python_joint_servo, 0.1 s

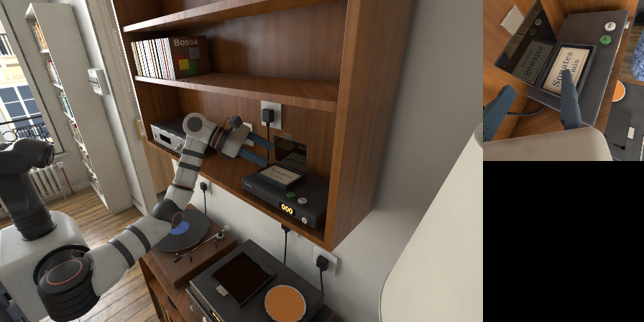R joints 87 -14 59 -58 -101 -142, 567 -256 589, 50 -73 -47, -85 -52 -9, 84. Torso joints 790. Camera 130 -689 892, 57 69 -44, 75 -66 -7
arm.servo_j([1.511, -0.243, 1.024, -1.019, -1.771, -2.470])
arm.gripper.move(0.084)
torso.move(0.790)

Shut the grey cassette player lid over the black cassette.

arm.servo_j([1.533, -0.196, 0.983, -0.986, -1.746, -2.466])
